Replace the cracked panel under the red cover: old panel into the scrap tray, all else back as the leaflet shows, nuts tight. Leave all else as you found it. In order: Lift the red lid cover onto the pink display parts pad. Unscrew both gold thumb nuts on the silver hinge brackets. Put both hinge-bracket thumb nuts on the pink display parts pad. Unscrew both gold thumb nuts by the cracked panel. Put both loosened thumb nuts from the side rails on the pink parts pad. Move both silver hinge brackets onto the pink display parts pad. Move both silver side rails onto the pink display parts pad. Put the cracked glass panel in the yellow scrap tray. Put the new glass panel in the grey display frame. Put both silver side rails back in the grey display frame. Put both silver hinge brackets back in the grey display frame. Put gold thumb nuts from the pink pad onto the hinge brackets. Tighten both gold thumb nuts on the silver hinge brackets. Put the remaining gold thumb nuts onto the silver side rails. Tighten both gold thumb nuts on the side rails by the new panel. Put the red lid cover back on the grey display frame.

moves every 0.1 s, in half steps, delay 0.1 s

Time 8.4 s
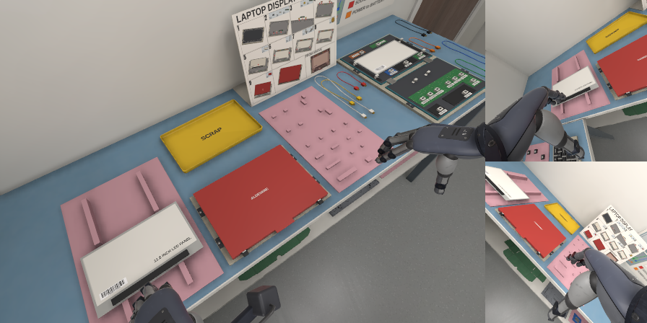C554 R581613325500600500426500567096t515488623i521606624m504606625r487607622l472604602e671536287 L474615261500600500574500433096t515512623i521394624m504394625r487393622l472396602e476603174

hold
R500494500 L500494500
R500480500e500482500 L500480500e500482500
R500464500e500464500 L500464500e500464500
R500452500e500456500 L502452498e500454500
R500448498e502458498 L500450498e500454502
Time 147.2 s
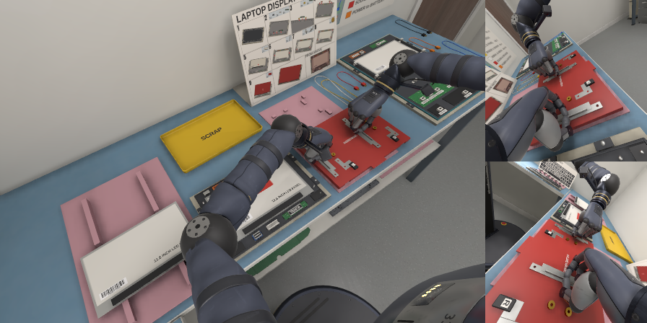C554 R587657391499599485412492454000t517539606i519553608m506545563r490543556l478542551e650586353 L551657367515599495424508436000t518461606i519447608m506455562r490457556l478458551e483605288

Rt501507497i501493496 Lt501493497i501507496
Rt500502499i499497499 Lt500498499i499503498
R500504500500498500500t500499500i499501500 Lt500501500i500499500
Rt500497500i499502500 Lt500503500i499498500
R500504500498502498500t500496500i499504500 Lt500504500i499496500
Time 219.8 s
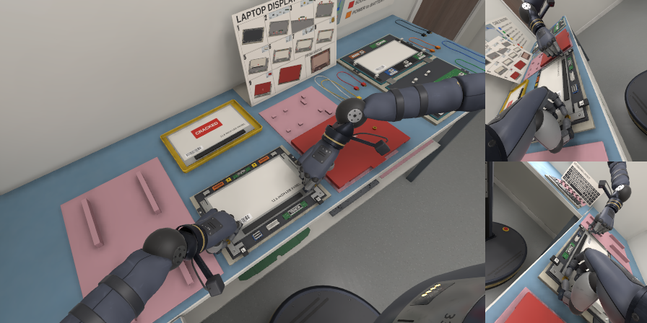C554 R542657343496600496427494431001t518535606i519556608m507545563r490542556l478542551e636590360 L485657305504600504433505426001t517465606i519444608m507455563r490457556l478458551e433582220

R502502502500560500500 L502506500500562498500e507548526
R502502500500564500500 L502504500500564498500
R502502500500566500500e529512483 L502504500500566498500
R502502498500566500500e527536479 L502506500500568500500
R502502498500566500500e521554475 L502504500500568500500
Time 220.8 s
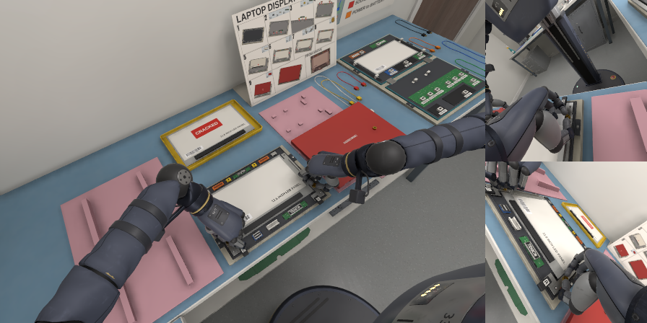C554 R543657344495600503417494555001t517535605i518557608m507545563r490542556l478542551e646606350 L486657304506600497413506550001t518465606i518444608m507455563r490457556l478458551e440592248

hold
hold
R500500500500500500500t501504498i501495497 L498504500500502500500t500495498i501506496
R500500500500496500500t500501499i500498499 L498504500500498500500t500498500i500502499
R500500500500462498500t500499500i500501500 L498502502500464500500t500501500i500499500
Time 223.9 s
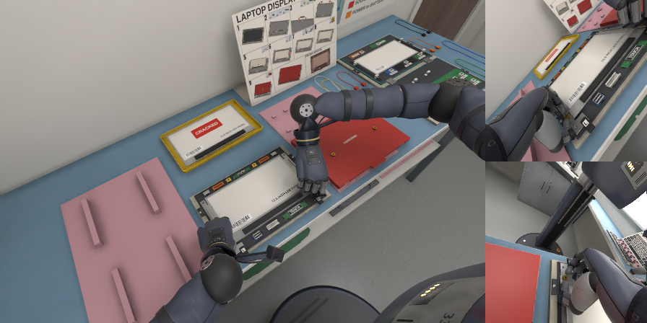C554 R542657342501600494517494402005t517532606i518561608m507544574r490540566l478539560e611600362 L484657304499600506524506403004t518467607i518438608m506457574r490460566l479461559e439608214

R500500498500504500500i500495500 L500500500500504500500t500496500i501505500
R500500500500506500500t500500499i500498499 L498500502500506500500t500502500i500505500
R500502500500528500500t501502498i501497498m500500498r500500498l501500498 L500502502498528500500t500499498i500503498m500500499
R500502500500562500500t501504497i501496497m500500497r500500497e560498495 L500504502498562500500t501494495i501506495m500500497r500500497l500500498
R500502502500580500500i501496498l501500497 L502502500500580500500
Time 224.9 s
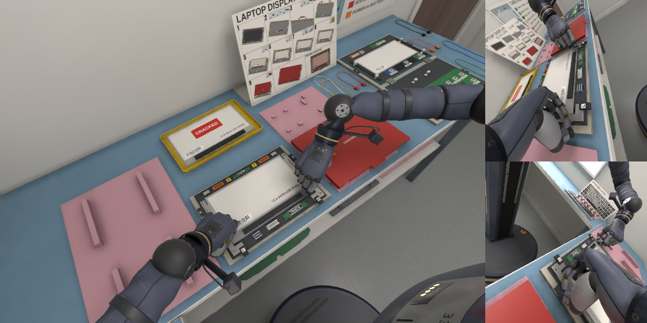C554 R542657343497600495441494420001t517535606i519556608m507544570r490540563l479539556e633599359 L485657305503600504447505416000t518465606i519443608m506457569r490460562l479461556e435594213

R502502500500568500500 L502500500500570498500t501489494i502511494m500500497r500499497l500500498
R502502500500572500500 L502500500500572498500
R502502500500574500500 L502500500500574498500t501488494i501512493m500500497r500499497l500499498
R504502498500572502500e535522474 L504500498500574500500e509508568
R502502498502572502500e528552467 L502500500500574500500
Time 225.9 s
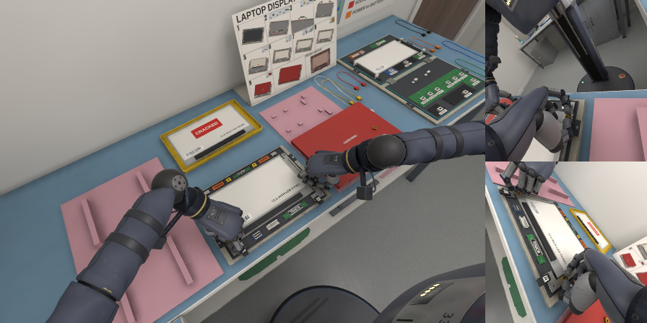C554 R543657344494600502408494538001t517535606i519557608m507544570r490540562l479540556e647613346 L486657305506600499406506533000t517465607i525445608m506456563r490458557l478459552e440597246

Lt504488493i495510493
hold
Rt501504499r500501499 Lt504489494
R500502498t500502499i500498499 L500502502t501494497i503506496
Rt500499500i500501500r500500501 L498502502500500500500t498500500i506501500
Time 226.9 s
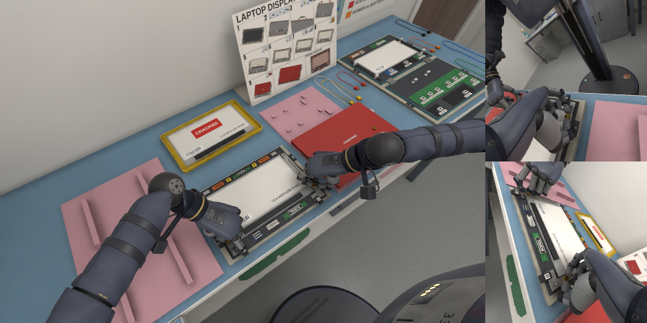C554 R543657343495600502405495530004t517532606i519559608m507544570r490540563l479540556e649608347 L485657305506600498403506524003t516467607i525443608m506455563r490457556l478458551e438596239

R498496504500422502500m500500503r500500502l500500502e477452533 L500498500500420498500i495497500m500502507r500502506l500501504
R498496504500424500500t500500501l500499502 L498498498502420498500i495498500m500501507r500501504l501502504e489482428
R498498500498424500500r500500502l500499502 L498500498502422500500i496500500m500500506r500500503l501501505
R498498498498424502500m499500502r500500502 L498498498502426500500r500500502l501501504
R498498500500428502500l500500501 L500498498500428500500i498500500r500500502l500500503
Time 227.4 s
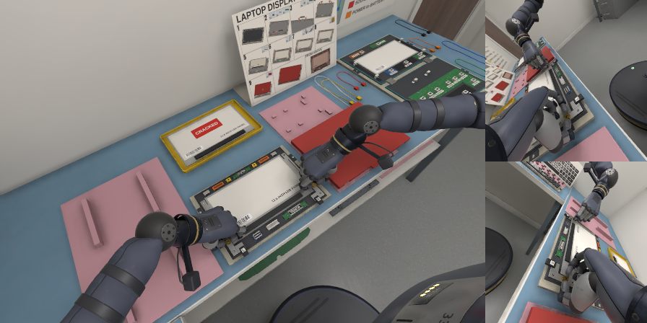C554 R543657343495600497413495451005t517532606i518562608m507544572r490540565l478539558e643600354 L485657305505600503417505444005t517467606i520438608m506457572r490460562l479461556e435593220

R498500500500430500500 L502500498500430500500m500500501r500500502e506518460
R498500500500428500500m500500501 L502502498502430500500m500500501r500500502l500500501e514546461
R498502498500428500500 L500502498502428500500r500500502e523566467
R498502498500422498500 L500500498500422500500r500500502e531586479
R500504498502410498500 L498502498500408502500e540596500
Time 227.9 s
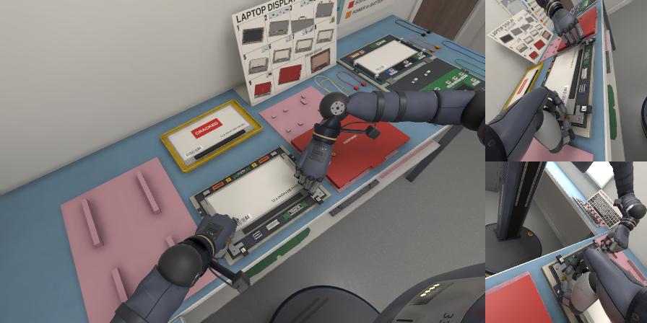C554 R542657343497600494463493407005t517532607i518562608m506544574r490540566l478539559e626604359 L485657304502600506469506405005t517468606i518438608m506456574r490460565l478461559e437600209

R500502498500416500500 L496502500502412502500
R500502500500452500500 L496500502502450500500
hold
L500500500498498502500
hold
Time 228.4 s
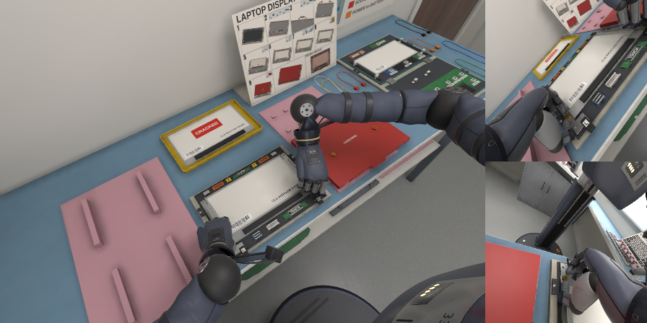C554 R542657342500600493517493402005t517532607i518562608m506544574r490540566l478539559e611604361 L484657304499600507524507403005t517468606i518438608m506456574r490460566l479461559e444616211

hold
hold
R500500498500502500500t500502500i500497500 L500500500500502500500t500498500i500503500
R500500498500504500500t500505500i501495500 L500500500500504500500t500495500i500505500
R500500500500504500500i501495500 L500500500500504500500i500505500
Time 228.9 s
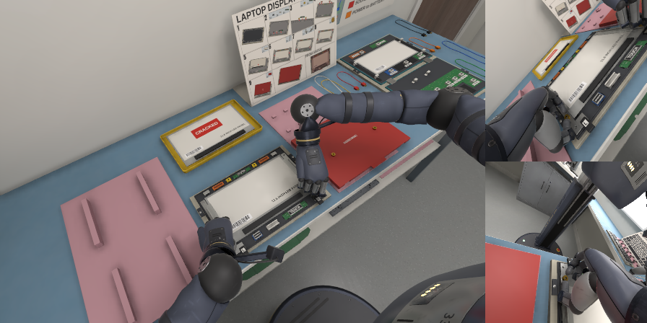C554 R542657342501600494516494401004t517533607i518561608m506544574r490540566l478539559e611604361 L484657304499600506523506403003t517467606i518440608m506456574r490460566l479461559e444616211

R500500500500510500500t500502500i501495500 L500500502500510500500t500501500i500505500
R500500500500542500500t500498499i500499499 L500502502500544500500i500501499
R500500500500576500500t501503497i501496497m500500499r500500499l501500499 L502504502498576500500t501497497i501504497m500500499r500500499
R500500502500586500500t501508495i501493495m500500497r500500497l501500497 L502500500500584500500i501503498m500500497r500500498l500499498e472434493
R502500504500580500500t502512494i502490495e579488486 L502498500500580498500t501495498i501504498r500500497
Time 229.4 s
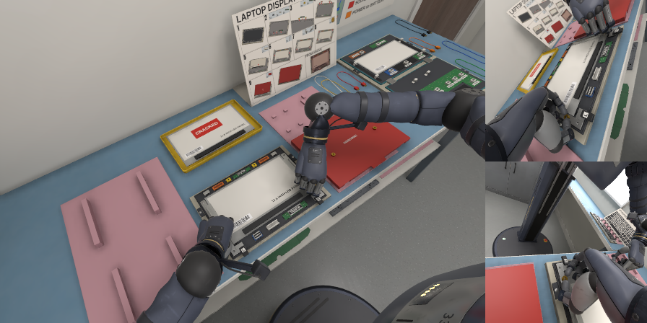C554 R542657342498600494477494403001t517534606i519556607m506544574r490540566l479539559e620605360 L484658305500600505484505401001t517466606i519444607m506456574r490460566l479461559e441609208

R502500502500578500500t502511495i501492496m500500497r500500497 L500500502500578498500t501495498i501505498m500500497r500500497l501500497
R502500502500578500500t503512494i502490495m500500497r500500497l501500498 L500500502500576498500t501494498i501506498m500500497r500500497l501500498
R502500502500576502500i501490495m500500497l501501498 L500500500502576500500i501506497m500500497l500500498
R502502500500576502500m500500497r500500497l500501498 L502500500502578500500t500493497i501507497m500500497r500499498l500499498
R504502500500578500500m500500497r500500497l500500498 L502500500500578498500t500492496i501508496m500500497r499499498
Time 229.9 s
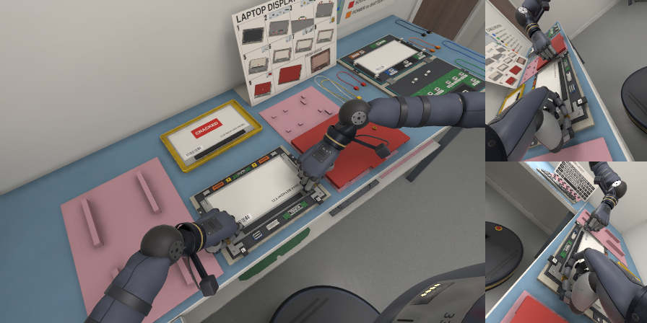C554 R542657343495600497418494443000t516535606i522556607m506544569r490540561l479540555e639602355 L485657305504600504422506437000t518465606i519443608m506456569r491460561l479460555e437601215

R504502498500578500500e543498478 L502500500498580498500t500491496i501509496l500499498
R504502498500578500500m500500497r500501497l500501498e535528470 L502500500500580500500t501490495i502509495m500499498r500499498
R502502496500578500500e522558463 L502500500500580502500
R502502496500582500500m500500497e506576458 L502500500500582502500t501489494i502511494m500499498r500499498l500500499
R502504496500592500500 L502502498500592500500
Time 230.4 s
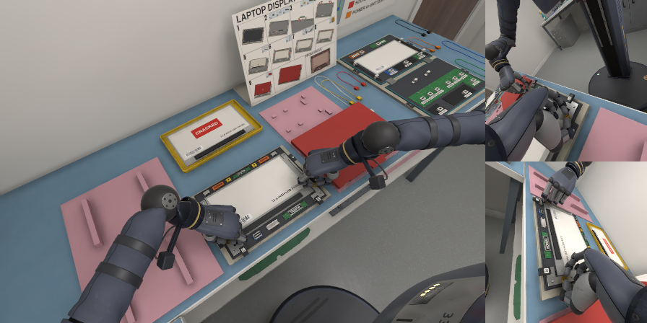C554 R543657344495600500400495506000t515535606i521556608m506544565r490541557l479541552e649606348 L485657305506600500400506500000t518465606i520444608m506455566r490458559l478459553e439603233

R502502496500590500500t505512493m500501498r499501499l500501499 L502500498500586500500t502488493i501512493m500500498r499499498l500499498e522488583
R500500498502554502500 L500500500498550502500
L500500500500516502500
Rr500502499
R498502496500500498500 L500502500500500500500
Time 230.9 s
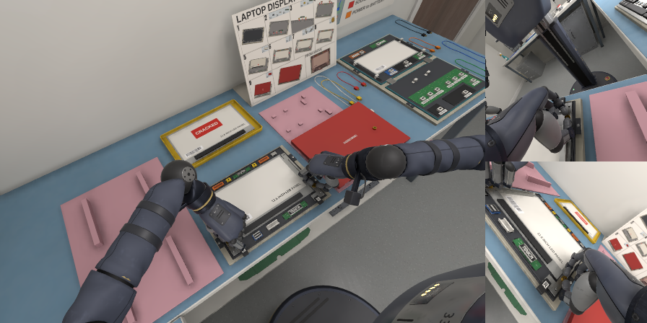C554 R543657344494600504420493559000t516535606i521556608m506545562r490542556l478542551e645620342 L486657304505600497416506553001t518465607i518444608m507455563r490457557l478458551e443602248

hold
hold
R498502496500502500500t504508496i500493496 L498502500500502500500t500491496i501508496
R498502496500496500500t501502499i500498499 L498502500500496500500t500498499i500502499
R498502496500460498500t500499500i500501500 L498500502500460500500t500501500i500499500
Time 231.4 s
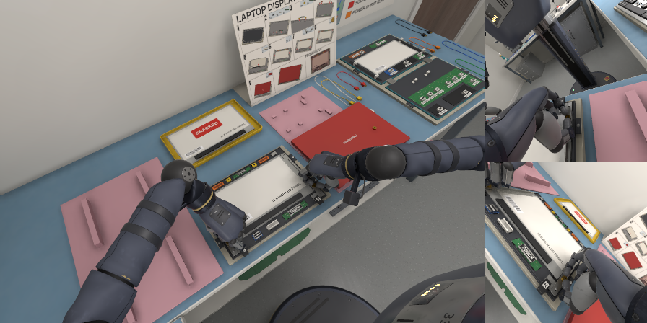C554 R543657344495600504420493560000t516535606i521556608m506545562r490543556l478542551e645620342 L486657304505600497416506554001t518465607i518444608m507455563r489457557l478458551e443602249

R498502496500420498500t500497500i500503500 L496500502500422500500t500503500i500497500
R498500498500410498500t500496500i500503500e522420533 L496500500500412500500t500505501i499496500e476500415
R498498500500418500500e504420540 L496498498500418500500t500504500
R498496504500424502500t500499500i499503500m500499502r500499502l500499501e490434537 L498498500500422500500t500501500i499497500m500500501r500500501l500500501
R498498504498424502500t501501500i498502500m500499506r500498504l501498503 L498498500502422500500t500498500i500498500m500501505r500500503l501502503
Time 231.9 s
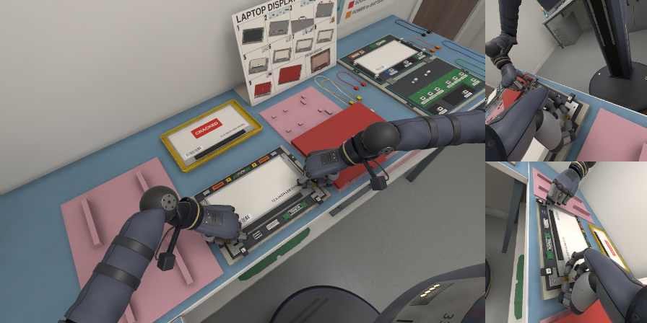C554 R543657343495600500400495496005t516532606i521559608m506545562r490543556l478542551e649605348 L485657305506600500401506489007t518470607i518440608m507455563r489457557l478458551e438602232

R498498502498422500500m500500507r500497505l501498506 L498500498502422500500t499498500m500500506r500501504l501503504
R498498500500420500500i498501500m500500506r500499506l500499504 L498500498500422500500m500500506l500501504
R498498500500420502500i499500500m500500506 L498500498500420500500m500500506r501503504l500500503
R496500500498420502500i499500500r500500504l500500502e435512523 L500500498502420500500r501502504l500500503e504502448
R498500498498418500500m500500503r500500502 L502502496502420498500e516534453
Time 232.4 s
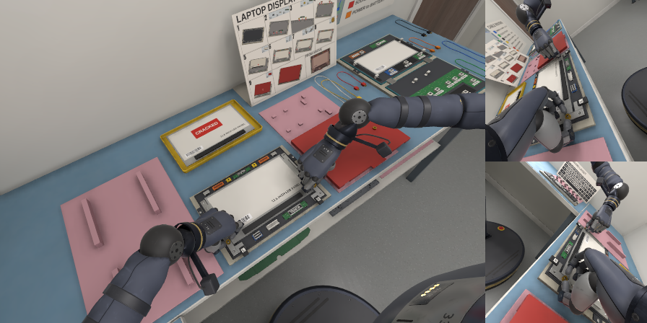C554 R543657343495600496429494430005t517533606i518561608m506544572r490541563l478540556e639603355 L484657305503600504434505425005t517468607i518438608m507456572r490460562l478460556e436599215

R498500498500418500500r500500502 L502502498502420500500m500500502r500500502e528564463
R498502498502416500500m500500501l500500502 L500502498500416500500r499499502l501500502e537580478
R500504498502410498500r500500501 L498502498500408500500
R500504498502412498500 L498502498500410502500
R500502500500446498500l501499501 L498500500502444502500
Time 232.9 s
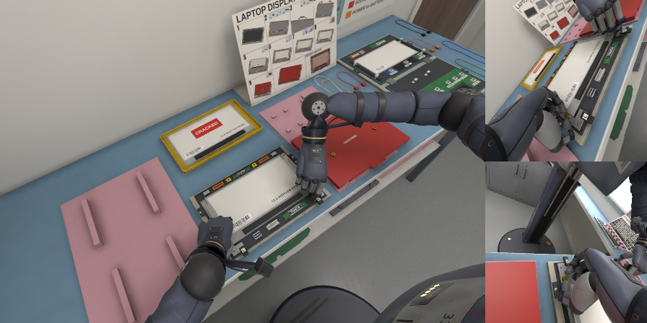C554 R542657342499600494493494400005t517533606i518561608m506544574r490541565l478540559e618605360 L484657304501600506499506400005t517468607i518438608m507456574r490460566l479461559e443615207

L500500500500480502500
R502500500502498500500t501500501
R500500500
hold
hold
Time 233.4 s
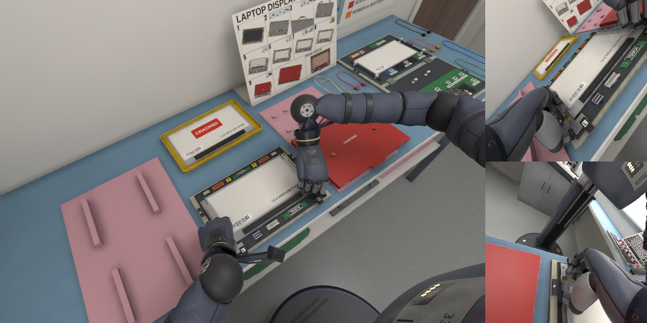C554 R542657342501600494517494402005t518533607i518561608m506543574r490541566l479539560e611606361 L484657304498600506524506403005t517468607i518438608m507456574r490460566l479460560e447621210

hold
R500502500 L500502500
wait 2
Rt499500500i500499500 Li500502500
R500500498500502500500t499504500i500495500 L500500500500502500500t500495500i500506500
R500500498500504500500 L500500500500504500500
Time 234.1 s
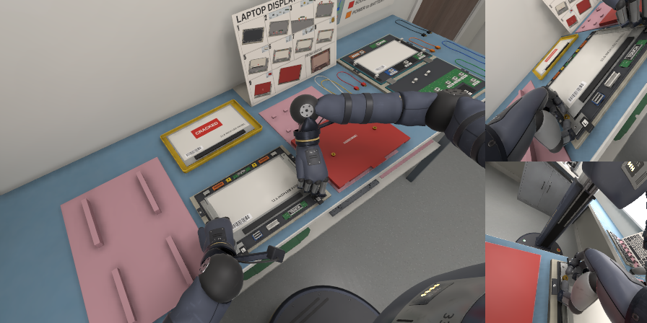C554 R542657342501600494517494402004t518533607i518561608m506543574r490541566l479539560e611606361 L484658304498600506524506403005t517468607i518439608m507456574r490460566l479460560e447621210

R500500498500504500500i501495500 L500500500500504500500i501506499
R500500498500510500500t500499499i500499499 L498500500500510500500t500500498i500502498
R500502500500544500500t501503497i501496497m500500499r500500499l500500499 L500500502500544500500t501496496i502506496m500500498r500500498l500500498
R500502502500578500500t501508495i501493496m500500497r500500497l500500497e574496493 L502502502498580500500t501491494i502510494m500500497r500500497
R502500502500586500500t501506496i501495497l501500497 L502500502500588498500t501489494i502511494m500500497l501500497e462424496
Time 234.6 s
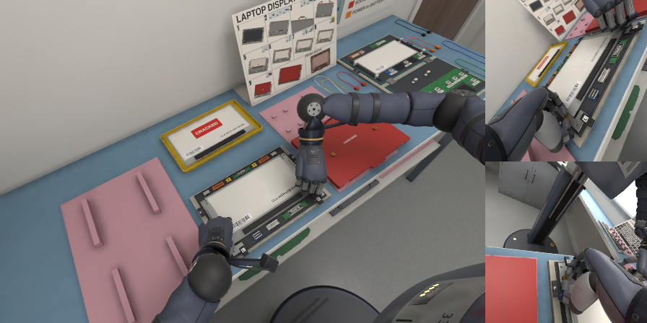C554 R542658342499600494492494400001t517534606i519556607m506543573r490540565l479539559e615606360 L484658304499600506499506400001t518465606i519443608m507456573r490460565l479460559e445617208

R502500502498582500500t501507497i501494498m500500497r500500497 L502498500500582498500m500500497r500500497e463420514
R502500502498578500500t502509496i501493497m500500497r500500497l501501497 L500500500500576498500i502511494m500500497r500500497l501499498e471432529
R502500500500578500500t502510495i502492496m500500497 L500500500500576498500m500500497l500500498
R502500500502580502500t502511494i502492495m500500497r500500497 L500498500502578500500t502489494m500500497r500500497l500500498
R502502500500580502500m500500497r500500497l500500498 L500498502502580498500
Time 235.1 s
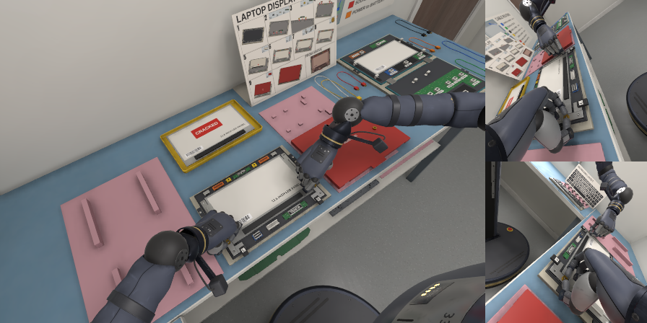C554 R542657343496600496426495433000t517535606i519556607m506544569r490540561l479540555e636603356 L485658305504600504431505428000t517465606i518444608m507456569r490460561l479460555e437600213

R504502498500580500500t503513494i501490495m500500497l500500498 L502498500500580498500m500500497r500499497l500499498
R504502498500580500500m500500497r500501497l500500498e541506476 L502498500500580500500e505506572
R502502496500580500500e532538466 L502500500500582500500m500500497r500499498l500499498
R502502494500582500500m500501498l500501499e518568457 L502498500500582500500
R502502494500588500500e502584454 L502500500500588500500
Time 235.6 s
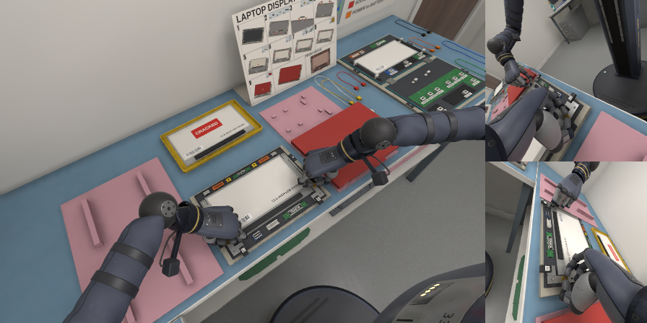C554 R543657344495600500400495495000t516535606i520556607m506544565r490541557l479540552e648604349 L485658305506600501401506488000t518465606i519444608m507456565r490459558l478459553e438602230

R502502496500596500500i501490494r499501499l500501499 L502500498500596500500m500499498r500499499l500499499
R500502496500580502500 L502498498498578500500
R498500496502540502500 L500498500498538500500
R498500498502512500500 Lr500499499
L500500500500502502500
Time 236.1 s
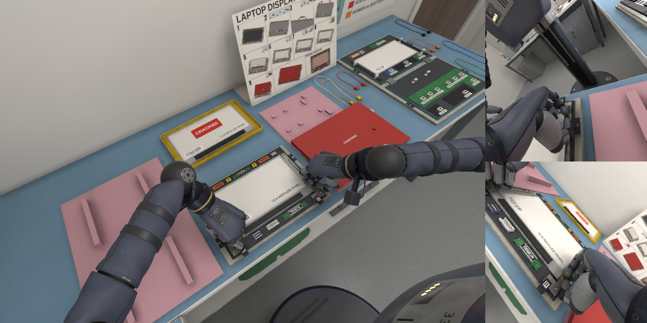C554 R543657344495600504420494559000t516535607i519556608m506545563r490542556l478541551e645621341 L486658304506600497415507553001t518465606i519444608m507455562r490458557l478458551e443603248

Lt500492496i501508496l500500499
Lt500495497i501505497
Rt502506497i501495497 L498500500t500498499i501503499
R498502496500502500500t499500500i500499500 L498500500500502500500t500499500i500501500l500500501
R498502496500478500500t500498500i500501500 L498500500500480500500t500502500i500499500
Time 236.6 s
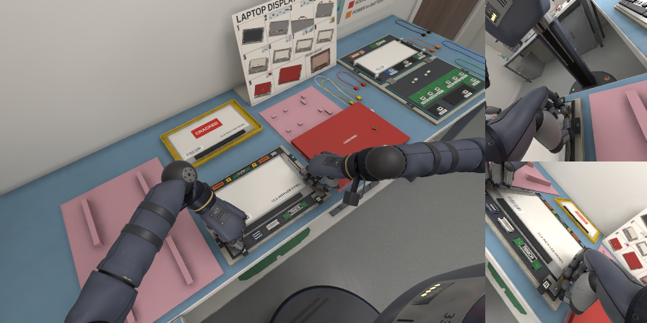C554 R543657344495600504420494560000t516535607i519556608m506545563r490542556l478541551e645621341 L486658304505600497416506554001t518465606i519444608m507455562r490457556l478458551e443602248

R498502496500434498500t500497500i499503500 L496500500500436500500t500503500i499497499
R498500498500410498500t501496501i500503500 L496498500500410500500t500504500e474502415
R498496500500412500500t501498500e510420540 L496496500500410500500t500502500i500498500
R498496502500418502500t501500500i500502500m500500501r500500501l500500501e492426542 L498496500500416500500t500499500i500499500
R498498506498420502500m500499505r500499504l500500503 L498498498502420498500t500499500
